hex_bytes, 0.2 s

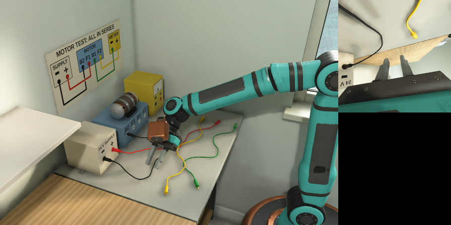R -63 772 896, -40 63 -67, 86 1 -51, 30. Camera 854, 0 52 85, 100 0 0

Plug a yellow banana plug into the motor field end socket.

80E8ED82E6A17FD6E6BA4
